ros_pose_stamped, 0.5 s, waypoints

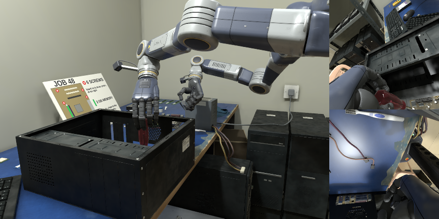R 480 -353 172, 50 83 -24, -52 6 -85, 8, tips 18 31 106, 18 63 108, 7 44 74, -10 40 66, -21 39 59. L 554 21 186, -1 1 -100, 10 -100 -1, 22, tips 16 -30 124, 22 -65 124, 4 -68 125, -12 -59 120, -28 -65 109. Base. Camera 341 743 411, 19 -95 -24, -98 -19 -2
right_pose: {position: {x: 0.4798, y: -0.3532, z: 0.1716}, orientation: {x: -0.684, y: 0.389, z: -0.012, w: 0.617}}
right_gripper: {position: 0.0078}
right_thumb: {thumb_x: 0.0179, thumb_y: 0.0307, thumb_z: 0.1062}
right_index: {index_x: 0.0178, index_y: 0.0634, index_z: 0.1078}
right_middle: {middle_x: 0.0065, middle_y: 0.0436, middle_z: 0.0738}
right_ring: {ring_x: -0.0097, ring_y: 0.0402, ring_z: 0.0660}
right_little: {little_x: -0.0213, little_y: 0.0390, little_z: 0.0594}
left_pose: {position: {x: 0.5542, y: 0.0208, z: 0.1860}, orientation: {x: -0.999, y: -0.048, z: 0.006, w: 0.003}}
left_gripper: {position: 0.0218}
left_thumb: {thumb_x: 0.0161, thumb_y: -0.0296, thumb_z: 0.1240}
left_index: {index_x: 0.0218, index_y: -0.0651, index_z: 0.1244}
left_middle: {middle_x: 0.0045, middle_y: -0.0676, middle_z: 0.1249}
left_ring: {ring_x: -0.0124, ring_y: -0.0585, ring_z: 0.1201}
left_little: {little_x: -0.0279, little_y: -0.0650, little_z: 0.1089}
base: {forward: 0.0000, left: 0.0000, turn_left: 0.000}

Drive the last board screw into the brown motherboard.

right_pose: {position: {x: 0.4798, y: -0.3533, z: 0.1716}, orientation: {x: -0.684, y: 0.388, z: -0.012, w: 0.617}}
right_gripper: {position: 0.0083}
right_thumb: {thumb_x: 0.0180, thumb_y: 0.0306, thumb_z: 0.1062}
right_index: {index_x: 0.0184, index_y: 0.0629, index_z: 0.1079}
right_middle: {middle_x: 0.0065, middle_y: 0.0437, middle_z: 0.0736}
right_ring: {ring_x: -0.0097, ring_y: 0.0402, ring_z: 0.0662}
right_little: {little_x: -0.0209, little_y: 0.0392, little_z: 0.0590}
left_pose: {position: {x: 0.5530, y: 0.0212, z: 0.1851}, orientation: {x: -0.994, y: 0.109, z: 0.003, w: 0.001}}
left_gripper: {position: 0.0067}
left_thumb: {thumb_x: 0.0201, thumb_y: -0.0667, thumb_z: 0.1069}
left_index: {index_x: 0.0201, index_y: -0.0454, index_z: 0.1173}
left_middle: {middle_x: 0.0052, middle_y: -0.0490, middle_z: 0.1163}
left_ring: {ring_x: -0.0124, ring_y: -0.0584, ring_z: 0.1200}
left_little: {little_x: -0.0278, little_y: -0.0656, little_z: 0.1089}
